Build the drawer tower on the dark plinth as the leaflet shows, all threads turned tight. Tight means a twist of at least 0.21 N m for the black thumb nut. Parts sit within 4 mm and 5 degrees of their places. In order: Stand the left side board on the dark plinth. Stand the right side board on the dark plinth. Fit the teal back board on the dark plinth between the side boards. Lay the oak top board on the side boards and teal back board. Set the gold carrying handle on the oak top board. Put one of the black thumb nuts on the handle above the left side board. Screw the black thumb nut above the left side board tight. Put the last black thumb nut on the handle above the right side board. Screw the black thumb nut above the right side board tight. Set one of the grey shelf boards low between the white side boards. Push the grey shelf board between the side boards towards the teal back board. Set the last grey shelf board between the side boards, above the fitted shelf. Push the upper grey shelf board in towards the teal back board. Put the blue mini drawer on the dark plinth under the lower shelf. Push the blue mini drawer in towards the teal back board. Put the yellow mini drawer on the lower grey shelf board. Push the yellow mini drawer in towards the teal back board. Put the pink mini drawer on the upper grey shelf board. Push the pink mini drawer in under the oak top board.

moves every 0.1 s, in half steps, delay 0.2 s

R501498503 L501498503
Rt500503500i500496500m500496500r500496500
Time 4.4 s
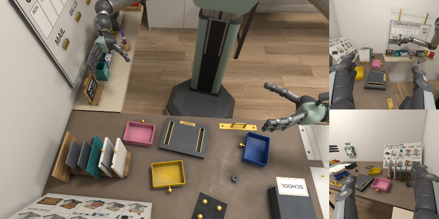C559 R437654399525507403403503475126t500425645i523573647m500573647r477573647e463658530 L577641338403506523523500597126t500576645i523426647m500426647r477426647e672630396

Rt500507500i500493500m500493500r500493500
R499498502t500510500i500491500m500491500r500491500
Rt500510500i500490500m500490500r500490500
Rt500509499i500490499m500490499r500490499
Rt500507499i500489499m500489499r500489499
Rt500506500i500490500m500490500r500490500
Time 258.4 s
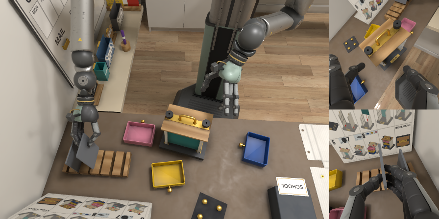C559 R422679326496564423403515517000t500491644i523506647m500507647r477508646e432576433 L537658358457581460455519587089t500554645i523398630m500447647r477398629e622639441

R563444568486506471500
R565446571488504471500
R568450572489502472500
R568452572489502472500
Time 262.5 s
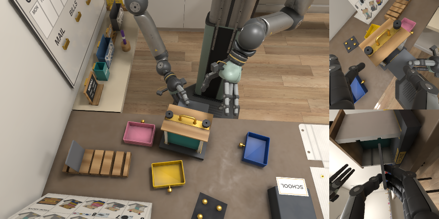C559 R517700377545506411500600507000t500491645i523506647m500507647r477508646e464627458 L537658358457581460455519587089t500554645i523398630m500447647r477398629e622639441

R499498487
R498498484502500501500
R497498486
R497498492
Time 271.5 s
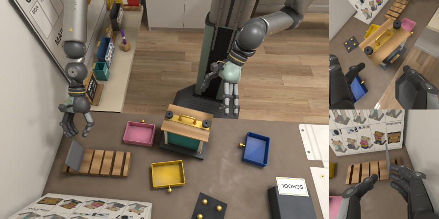C559 R410681333491569429401501513027t500477645i523522646m500522647r477521647e430576438 L536658358457581460455519587089t500554645i523398630m500447647r477398629e622639442

R499500497500500504500
hold
hold
hold
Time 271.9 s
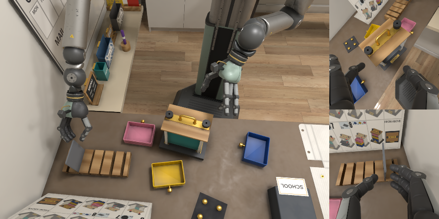C559 R407683331489570430401495511027t500477645i523522646m500522647r477521647e433578433 L537658358457581460455519587089t500554645i523398630m500447647r477398629e622639442

hold
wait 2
R500510489499502497500t500501500i500499500m500498500r500498500
R494522476t500505500i500495500m500494500r500495500
R495530468498502499500
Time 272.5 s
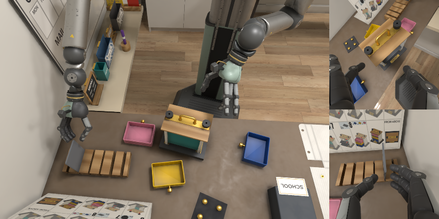C559 R407684330489570430401496512027t500477645i523522646m500522647r477521647e434580432 L537658358457581460455519587089t500554645i523398630m500447647r477398629e622639442

R497526469t500505500i500495500m500494500r500495500
R501522477t500505500i500495500m500494500r500495500
R500514483500500500500t500505500i500495500m500494500r500495500
Rt500505500i500495500m500494500r500495500
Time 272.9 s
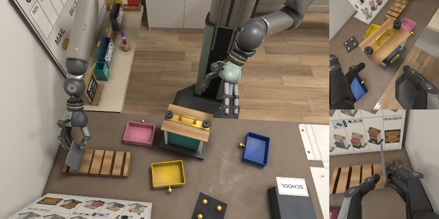C559 R406690324489570429401497513016t500482645i523517646m500515647r477516647e441587426 L537658358457581460455519587089t500554645i523398630m500447647r477398629e622639442

Rt500505500i500495500m500494500r500495500
R501496503t500505500i500495500m500494500r500495500
Rt500505500i500495500m500495499r500495500
Rt500499500i500495500m500499499r500495500
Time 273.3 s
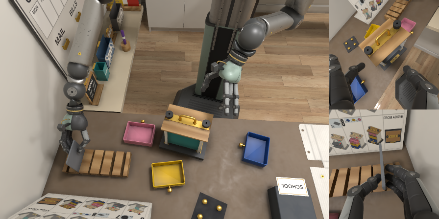C559 R405692322489570430401498513004t500487645i523511647m500509647r477510647e445591423 L537658358457581460455519587089t500554645i523398630m500447647r477398629e622639441

Rt500501500i500499500m500497499r500499500
Rt500510495i500497498m500493497r500495497
Rt500520490i500493496m500489495r500491495
Rt500526486i500489495m500486494r500487494
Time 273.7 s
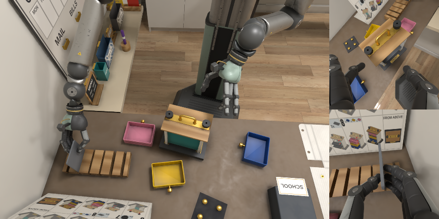C559 R405692322489570430401497513001t500488645i523507646m500507647r477508647e446592423 L537658358457581460455519587089t500554645i523398630m500447647r477398629e622639441

Rt500524487m500486494
Ri500489495
Rm500485493r500487494
hold
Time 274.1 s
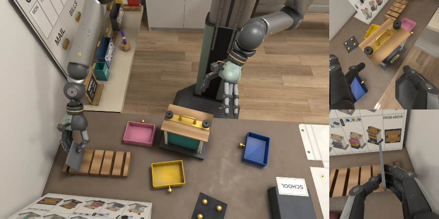C559 R405692322489570430401497513000t500490644i523507646m500507647r477507646e446592423 L537658358457581460455519587089t500554645i523398630m500447647r477398629e622639441

hold
hold
R506494502
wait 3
R504476501
R503456503
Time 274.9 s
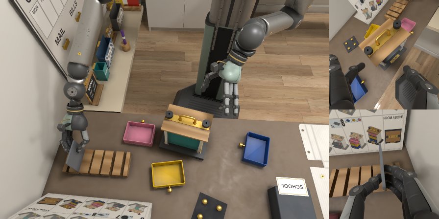C559 R406692322489570430401497513000t500490644i523507646m500507647r477507646e445591423 L537658358457581460455519587089t500554645i523398630m500447647r477398629e622639441

R504440506497502497500
R513432511495502491500
R528426522491504484500
R546430535489506479500
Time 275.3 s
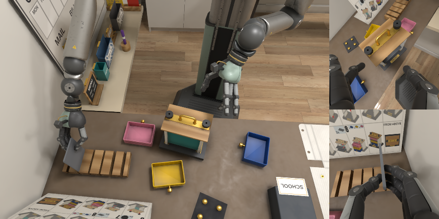C559 R406683322489569429401499514000t500490644i523507646m500507647r477507646e436580428 L537658358457581460455519587089t500554645i523398630m500447647r477398629e622639442

R563436548486506475500
R573444555484506474500
R576454558487506473500
R580460559487504473500
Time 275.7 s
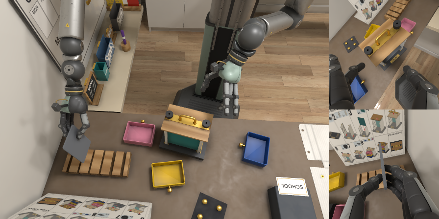C559 R417668330497564423403516518000t500490644i523507646m500507647r477507646e426571446 L537658358457581460455519587089t500554645i523398630m500447647r477398629e622639442

R581466562486504471500e485488565
R579472566486504471500
R579474566488504470500
R579478568488502470500
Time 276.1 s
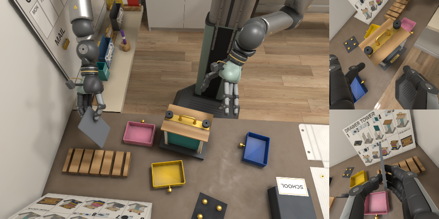C559 R434660344506555417409538519000t500490644i523507646m500507647r477507646e422568461 L537658358457581460455519587089t500554645i523398630m500447647r477398629e622639442

R579480568487502467500
R581486568488502465500
R579490566488502465500
R578494565490500466500
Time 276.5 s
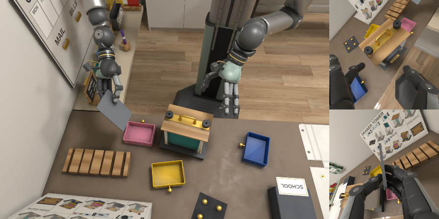C559 R451655358516545412422560517000t500490644i523507646m500507647r477507646e422568472 L537658358457581460455519587089t500554645i523398630m500447647r477398629e622639442

R578500563490498466500
R577504561491498464500e506526496
R579512557491498464500
R579516550491496464500
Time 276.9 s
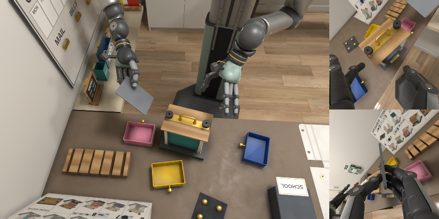C559 R468654372526533409440579512000t500490644i523507646m500507647r477507646e423572476 L537658358457581460455519587089t500554645i523398630m500447647r477398629e622639441

R578524548492496465500
R578530542494496465500
R580540536494494465500
R583548529494492465500
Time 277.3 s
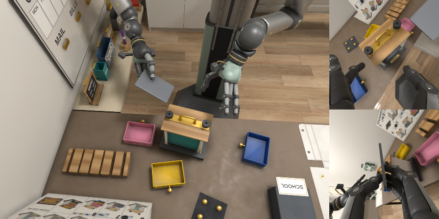C559 R484658383535520408464593506000t500490644i523507646m500507647r477507646e426584471 L537658358457581460455519587089t500554645i523398630m500447647r477398629e622639441

R584558520496492466500e555596464
R582564509497492469500e565596476
R579566497497494475500e573594490
R570568485498496482500
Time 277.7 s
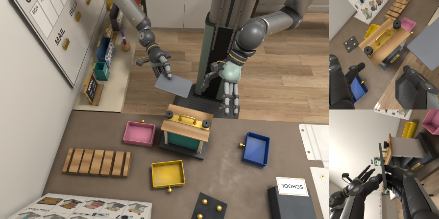C559 R502670388544506410489599502000t500490644i523507646m500507647r477507646e438604465 L537658358457581460455519587089t500554645i523398630m500447647r477398629e622639441

R558560473500496489500
R542548465
R522532461
R508516464
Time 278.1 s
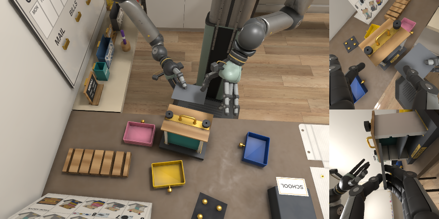C559 R516684384547499412501600500000t500490644i523507646m500507647r477507646e453620462 L537658358457581460455519587089t500554645i523398630m500447647r477398629e622639441

R502506479
R500500494
hold
hold
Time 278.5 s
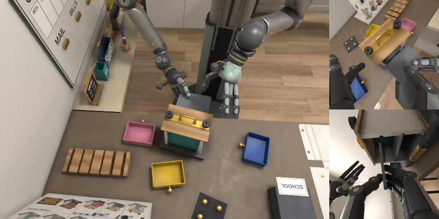C559 R517688378547500412501600500000t500490644i523507646m500507647r477507646e456622459 L537658358457581460455519587089t500554645i523398630m500447647r477398629e622639441

hold
hold
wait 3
R502502501
Rr500486493
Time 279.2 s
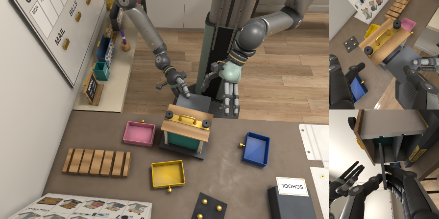C559 R517687378547500412501600501000t500490644i523507646m500507647r477507646e455621459 L537658358457581460455519587089t500554645i523398630m500447647r477398629e622639441

hold
hold
R500500500506500502500
R499500497509502504500
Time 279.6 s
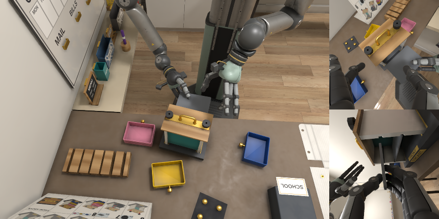C559 R517688378547500412501600501000t500490644i523507646m500507647r477507646e456622459 L537658358457581460455519587089t500554645i523398630m500447647r477398629e622639441

R499500497510502506500
R502502501509500504500
R500498500506498502500
hold
